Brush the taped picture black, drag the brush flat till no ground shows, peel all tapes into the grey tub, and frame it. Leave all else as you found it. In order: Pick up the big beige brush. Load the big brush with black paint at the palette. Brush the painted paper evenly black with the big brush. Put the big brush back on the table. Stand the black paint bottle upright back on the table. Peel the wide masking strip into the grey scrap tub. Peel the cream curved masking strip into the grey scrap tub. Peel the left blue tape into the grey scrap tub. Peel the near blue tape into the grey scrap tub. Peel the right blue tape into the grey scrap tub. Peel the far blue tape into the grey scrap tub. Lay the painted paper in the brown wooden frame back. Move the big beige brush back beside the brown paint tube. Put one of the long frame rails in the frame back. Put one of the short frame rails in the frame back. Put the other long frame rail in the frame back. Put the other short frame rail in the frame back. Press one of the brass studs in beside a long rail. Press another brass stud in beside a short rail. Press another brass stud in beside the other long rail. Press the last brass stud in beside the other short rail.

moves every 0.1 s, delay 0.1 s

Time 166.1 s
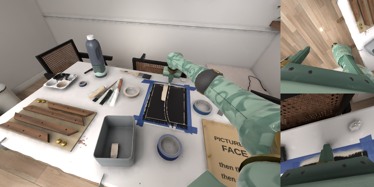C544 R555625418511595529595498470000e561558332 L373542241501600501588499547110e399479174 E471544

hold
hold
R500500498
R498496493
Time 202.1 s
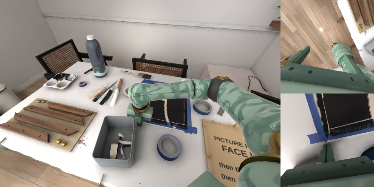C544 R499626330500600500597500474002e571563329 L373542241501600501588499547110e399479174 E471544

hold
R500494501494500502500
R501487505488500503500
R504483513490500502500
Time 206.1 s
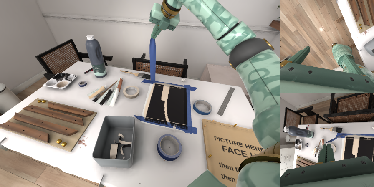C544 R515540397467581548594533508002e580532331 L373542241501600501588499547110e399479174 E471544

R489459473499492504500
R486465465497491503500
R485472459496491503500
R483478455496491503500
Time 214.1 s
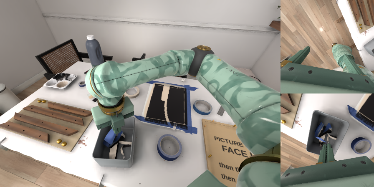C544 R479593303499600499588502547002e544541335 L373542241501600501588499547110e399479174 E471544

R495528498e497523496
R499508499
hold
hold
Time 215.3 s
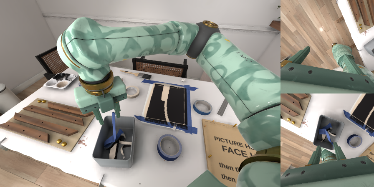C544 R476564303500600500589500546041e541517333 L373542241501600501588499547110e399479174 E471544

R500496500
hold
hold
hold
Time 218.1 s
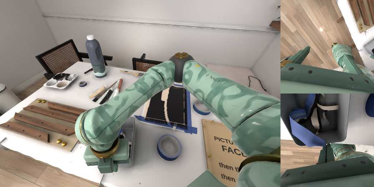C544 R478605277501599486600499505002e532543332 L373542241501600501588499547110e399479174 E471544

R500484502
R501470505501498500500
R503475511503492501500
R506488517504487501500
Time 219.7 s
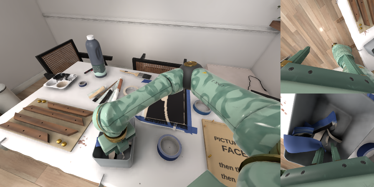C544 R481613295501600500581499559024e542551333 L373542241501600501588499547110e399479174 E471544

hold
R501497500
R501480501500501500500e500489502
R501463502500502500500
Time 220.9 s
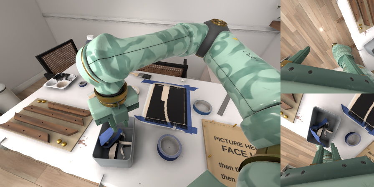C544 R484572299500600500588500547024e548519334 L373542241501600501588499547110e399479174 E471544

hold
hold
hold
hold
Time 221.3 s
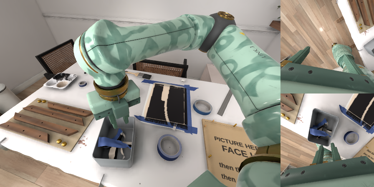C544 R485571299500600500588500547024e548518334 L373542241501600501588499547110e399479174 E471544

hold
hold
R500499500
hold
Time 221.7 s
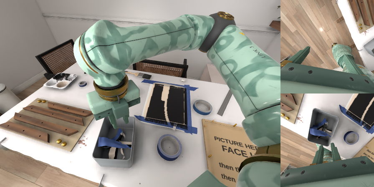C544 R485571299500600500588500547024e548518334 L373542241501600501588499547110e399479174 E471544

hold
hold
hold
R500500499499499500500
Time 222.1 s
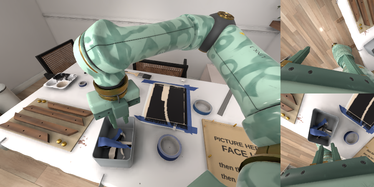C544 R484571299500600500588500547024e548518334 L373542241501600501588499547110e399479174 E471544

R499500497498497501500
R498501496497496503500e501512502
R497501495496494504500e502518503
R497501494495492505500e503520503
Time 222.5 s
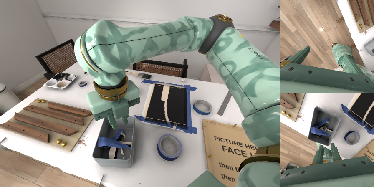C544 R484571298499600497586503550024e548521334 L373542241501600501588499547110e399479174 E471544

R496501494495491506500e504523503
R496501494494490507500e505528503
R496501494493490508500e507531502
R497501496493489510500e509535500
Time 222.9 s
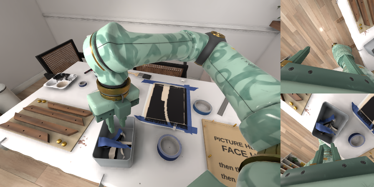C544 R482572295489598486576517562024e550535336 L373542241501600501588499547110e399479174 E471544

R497501498494489511500e511538498
R499502500494490512500e513540495
R500502503494491513500e516542492
R503504507495492513500e518542489
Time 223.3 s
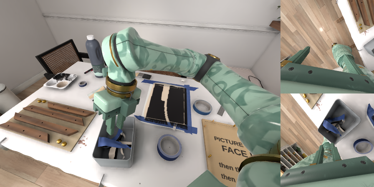C544 R481573295476593474561536571024e556553334 L372542241501600501588499547110e399479174 E471544

R505506511497493514500e521542486
R508508514498495513500e524541483
R513511517500496512500e526539479
R517514519502498511500e528536475
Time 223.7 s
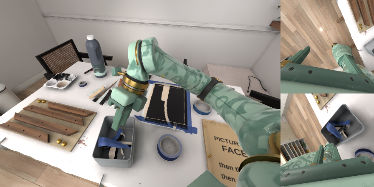C544 R483575299462586467546549574024e564566328 L373542241501600501588499547110e399479174 E471544

R521518521503499510500e530533472
R526521522504500508500e532529470
R531523521506500506500e532524468
R536524520508501503500e533519466
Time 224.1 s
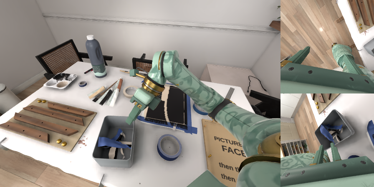C544 R494584310449580470536552578024e581584312 L373542241501600501588499547110e399479174 E471544

R539524519509501500500e532513467
R543525517510500498500e532508466
R546524514510500496500e532504466
R548522512510499494500
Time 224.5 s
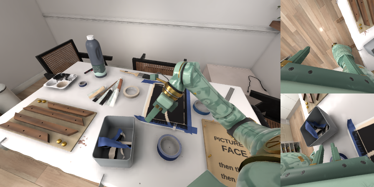C544 R510594317448583480536543583024e592588300 L372542241501600501588499547110e399479174 E471544

R548520509510498492500
R548517507509498491500
R547514505508497490500
R544511504508496490500
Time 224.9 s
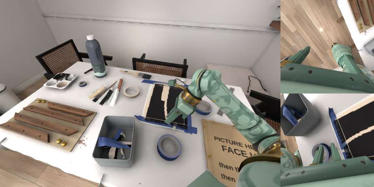C544 R532603321457590491537526589024e605587286 L372542241501600501588499547110e399479174 E471544

R541508502507495489500e521486482
R538505501506495489500e520483485
R534503501505495490500e516485487
R529501500504495491500e513486490
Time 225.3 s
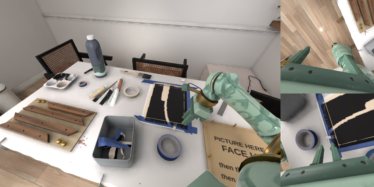C544 R552606323474596500532509594024e615580275 L372542241501600501588499547110e399479174 E471544

R524500500503495492500e511489492
R520499500503496494500e509490492
R516499499502497495500e507491494
R511499499501498496500e505494497
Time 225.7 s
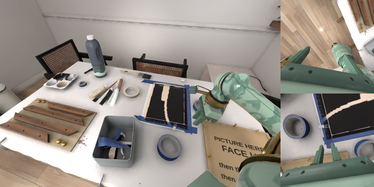C544 R563606323484599503526501596024e619576272 L373542241501600501588499547110e399479174 E471544

R505500500e502497499
R502500500
hold
hold
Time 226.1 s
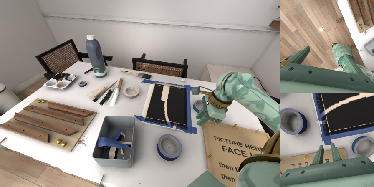C544 R565606323486599503525500597024e620575271 L372542241501600501588499547110e399479174 E471544

hold
R503517498499500496513
R508534497498500492523
R509538497498500491500e490517492
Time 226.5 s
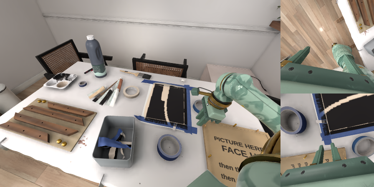C544 R565609322489599502525500597035e619576271 L373542241501600501588499547110e399479174 E471544

R508534497499500492500e489518492
R504527498499500495500e489517492
R501518499
R500509499
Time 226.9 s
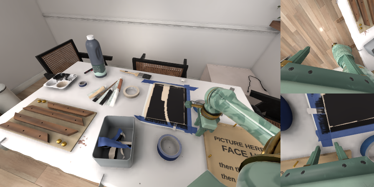C544 R569624321500600500525500597047e615583267 L373542241501600501588499547110e399479174 E471544

hold
hold
R501504500
R501503500499500501460
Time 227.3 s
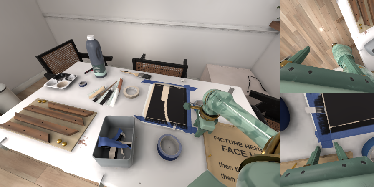C544 R569626321500600500525500597046e614584267 L372542241501600501588499547110e399479174 E471544

R501503500499500501460
R500503500499500501460
R500503498499500501493
R500503498499500500500
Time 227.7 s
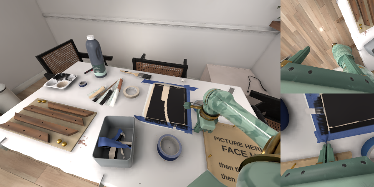C544 R569626322500600500525500597002e614584267 L373542241501600501588499547110e399479174 E471544

R501503500499500500494
hold
hold
R500500501
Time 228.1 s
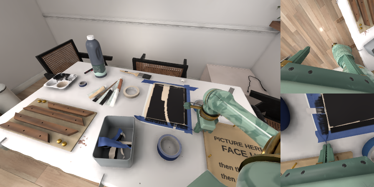C544 R569626321500600499525501597002e614584267 L373542241501600501588499547110e399479174 E471544

R500500501500500500500
R501500500
hold
hold
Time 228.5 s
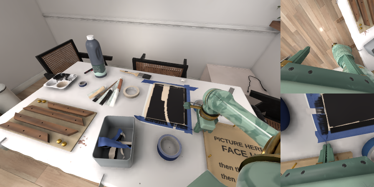C544 R569625321500600499525501597002e614584267 L373542241501600501588499547110e399479174 E471544

R494496502501500504500
R487492503503500508500
R484490504503500509500
R482490504503500508500
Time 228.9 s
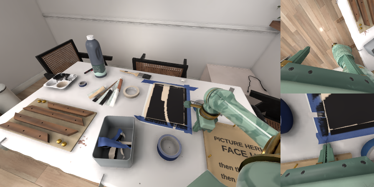C544 R566624322494600501525500597002e613585266 L372542241501600501588499547110e399479174 E471544

R479489505e497501513
R476488505e499495526
R474486506e500490533
R475487506
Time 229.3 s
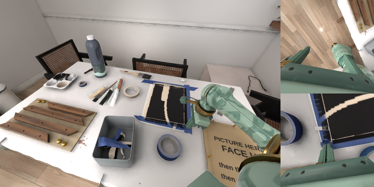C544 R557619324488599504525499597002e612585273 L373542241501600501588499547110e399479174 E471544

R485492504
R495497501
hold
hold
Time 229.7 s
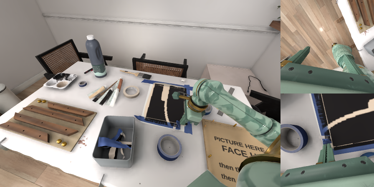C544 R550616326487599504525499597002e612581282 L373542241501600501588499547110e399479174 E471544

R484491504500500502500
R467482507500500503500e489491536
R462479509500500503500e483491541
R462479509500500503500e478494537
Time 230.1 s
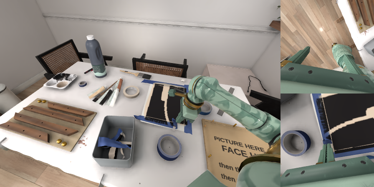C544 R542612328485599504525500597002e609579290 L373542241501600501588499547110e399479174 E471544

R462477508500500504500e475496534
R462476507501500505500
R463475507501500506500
R464474507500500506500
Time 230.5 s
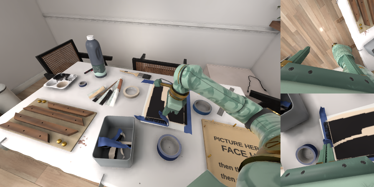C544 R526603332480598505525500597002e599577306 L372542241501600501588499547110e399479174 E471544

R465473506500500506500e470496525
R465471505501500506500e470495523
R466470505501500506500e471491521
R469468504501500506500e473488519
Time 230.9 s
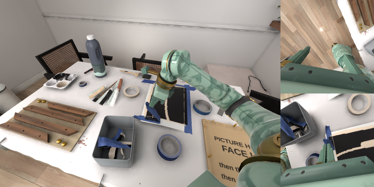C544 R510591335472596505526502597002e586574317 L373542241501600501588499547110e399479174 E471544

R471467502501500506500e475487517
R473466500501500506500e476485516
R475463498501500507500e478482515
R478461497501500507500e482481514
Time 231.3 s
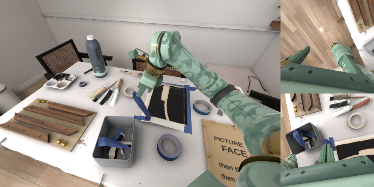C544 R497577336464593507526503597002e574567326 L372542241501600501588499547110e399479174 E471544

R484459495500500507500e486479512
R489458492500500508500e490478509
R494458488501500508500e496477507
R499458486501500507500e500475507
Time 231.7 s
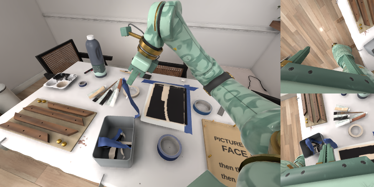C544 R489559334454589508526505597002e568558331 L373542241501600501588499547110e399479174 E471544

R502456488499500506500e500471506
R501453490498500505500e497466506
R497452488497499504500e492465506
R492453483495498504500e488465504
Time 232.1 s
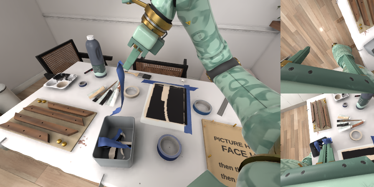C544 R489539329447584508525507596002e567544334 L372542241501600501588499547110e399479174 E471544

R486458475492498506500e484473503
R482465467490498508500e480482502
R480475464489498508500e477490501
R481484466490498507500e479499501
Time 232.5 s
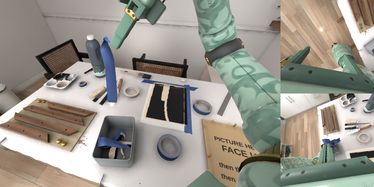C544 R483520319439580498522520596002e560531335 L373542241501600501588499547110e399479174 E471544

R484493470491498507500e483507501
R487498476493498506500e485509500
R493499487496499503500e491506500
hold
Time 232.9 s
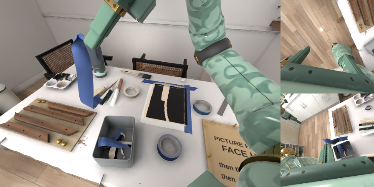C544 R475516306432572486517534593002e552532336 L373542241501600501588499547110e399479174 E471544

hold
hold
hold
hold
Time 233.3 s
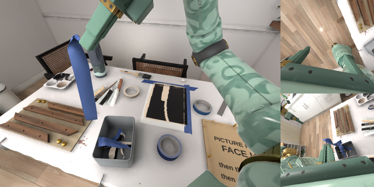C544 R475516305432571485516535592002e551533336 L372542241501600501588499547110e399479174 E471544

hold
hold
hold
hold
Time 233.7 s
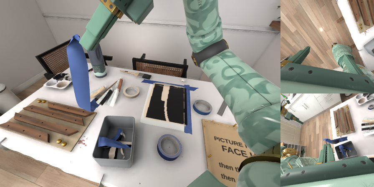C544 R475516305432571485516535592002e551533336 L372542241501600501588499547110e399479174 E471544

hold
hold
hold
hold
